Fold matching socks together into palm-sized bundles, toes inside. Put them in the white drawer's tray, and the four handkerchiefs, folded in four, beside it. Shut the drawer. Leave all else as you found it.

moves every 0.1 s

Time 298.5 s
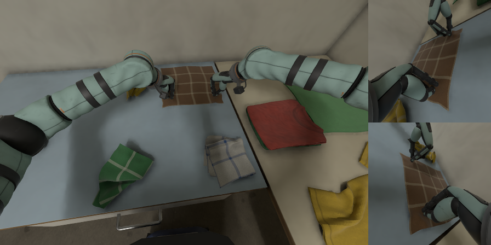C555 R533604358499600501429498570000t511536603i518542605m503544606e600546290 L487604353501600501449502414000t510465602i523453607m501456605e416568287 E495538

R503493500501512500500t501491501i501510501m499510501 L496493499500487500500t496516502i499492500m498488502
R502496501500512500500t501495501i501505501m500502500 L497496500501488500500t500503501i498497500m500497501
R502498500500513500500t500492500i500508500m500506499 L498498500501488500500t501505500i498494499m500494500
R502498500500513500500t500498500i500503500m500501499 L498499500500488500500t502501501i498498499m501498500
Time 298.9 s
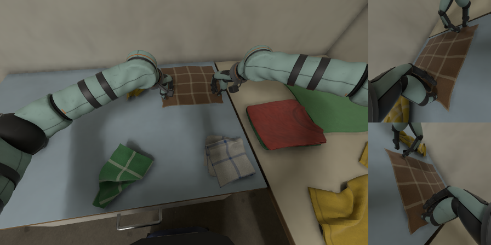C555 R534603359499600501444498583009t512528604i519550606m503550606e601543289 L486603354501600502467502406013t509474603i521448607m500449606e417567287 E495538

R502498500500513500500t500494500i499506499m500507499 L497498499500488500500t502506500i499494499m502493499
R502499500501514500500t501499501i499501500m500502500 L497498499500487500500t502502501i499499500m501498500
R502498500501514500500t501493501i499506500m500507500 L498498499500487500500t502506501i499494500m501493500
R502498500500513500500t501498500i499502500m500502500 L499499499501488500500t502501501i498498500m501498500
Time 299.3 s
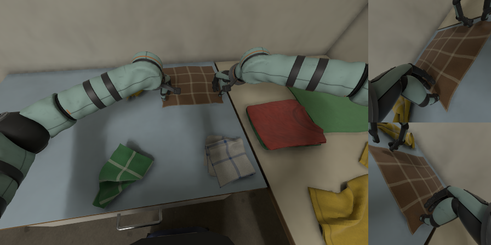C555 R535603360499600502462497593018t512524605i518555606m503555605e600542289 L485603354501600502486502401022t511478604i520444606m502444606e419567288 E495538

R501498501500513500500t500493500i500507500m500507500 L498499499501488500500t501506500i499493499m501493499
R501498500500513500500t500499500i500501500m501500500 L498498499500489500500t501500500i499500499m501500500
R501499499500511499500t500495500i500505500m500505500 L499498499500490500500t501505500i499495500m501495500
R500499499501510499500t500499500i500501500m500501500 L499498499500490500500t501501500i499499500m501499500
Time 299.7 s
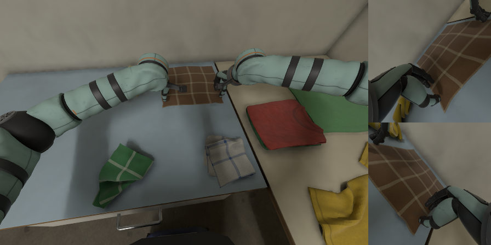C555 R536603360500600502480498598026t512520605i518559605m503559605e599542290 L484603354500600502503502400029t512482604i518440606m503440605e421567289 E495538

R500498500501510500500t500494500i500506500m500506500 L498498499500491500500t501507500i499493500m501493500
R500498500500508500500t500491500i500509500m500509500 L499498499501493500500t500508500i500492500m500492500
R500500499500505500500 L500500499501496501500
R500503498 L500503499
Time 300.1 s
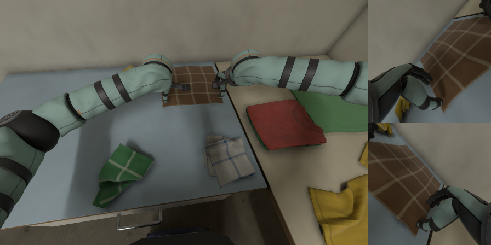C555 R536603360500600503490497599043t512512605i518567605m503567606e597542291 L484603354499600503512503401044t512489604i518432606m503432605e423567289 E495538

R500505498e496501503 L499505499
R499505499e497502502 L499506498
R499505499 L499505499
R499504499 L500503499
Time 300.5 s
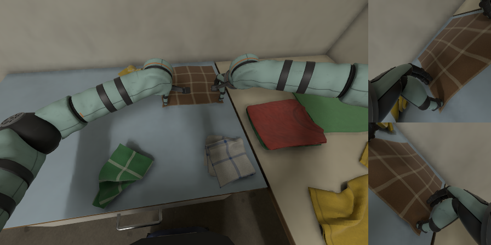C555 R536606360500600503490497599045t512511605i518568605m503569605e597542292 L484606354499600503511503401046t512490604i518431606m503431605e423568289 E495538

R500503499 L500503498
R500502499 L499503499
R500502499 L499502499
R500503499t500499500 L499503499
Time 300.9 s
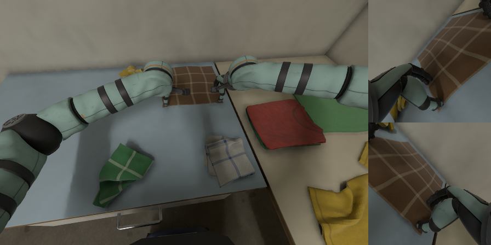C555 R536607361500600503490497599045t512511604i518568605m503569605e597544293 L484607355499600503511503401045t512489604i518431606m503431605e424569289 E495538

hold
Lt500501501
L500503500500500500500
Rt501498501
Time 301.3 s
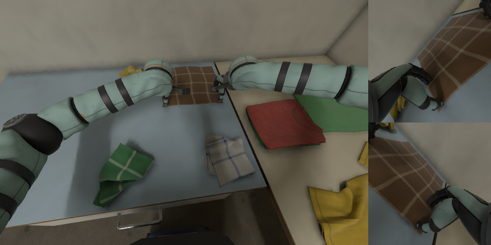C555 R536607361500600502490498599045t512511604i518568605m503569605e596544293 L484607355500600502512502401045t512489605i518431606m503431605e424569290 E495538

Rt501500501i500498500m500498500 Lt501499501i500502500m500502500
R500503499t501504500 L499503498t501497500m500501500
R500503498t501509499i500495499m500497499 Lt501491499i500505499m500503499
R500503497t501500500i500499500m500499500 L500504498t501482497i500511498m500506499
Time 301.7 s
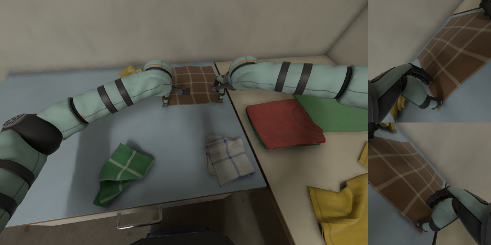C555 R536607360500600502490498599039t512514604i518565605m503566605e596544293 L484607355500600502511502401040t513487604i518435605m503433605e424569290 E495538

R500503498t501503500i500498500m500498500 L500503498t502477495i499514497m500509498
R500503498t501511498i500493499m500495499 L499503498t502476493i499515497m500509498
Rt500503500i500496500m500496500 L499502498t502485496m500508499
R501503497t501501500i500499500m500499500 L500500497t500499501i500502501m500504501
